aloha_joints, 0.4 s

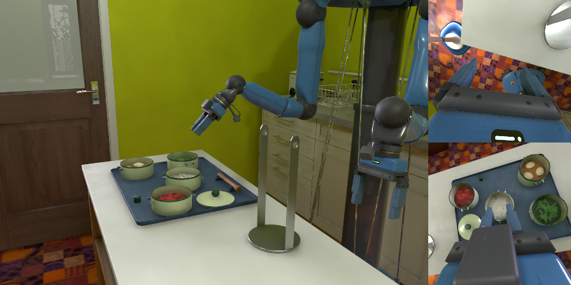R joints 29 -6 122 0 -72 0, 482 -436 213, 61 -33 -72, -48 -88 0, 30. L joints 4 17 93 1 -101 157, 570 245 152, 16 -1 -99, -32 -95 -4, 94. Torso joints 768. Base. Camera 1426 502 533, -72 -65 -27, -67 74 0
[0.072, 0.304, 1.620, 0.025, -1.762, 2.749, 1.00, 0.501, -0.098, 2.123, -0.001, -1.257, 0.004, 0.32, 0.768, 0.000, 0.000, 0.000]

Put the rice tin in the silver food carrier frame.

[0.071, 0.308, 1.632, 0.025, -1.777, 2.750, 1.00, 0.502, -0.092, 2.136, 0.000, -1.276, 0.003, 0.32, 0.726, 0.000, 0.000, 0.000]
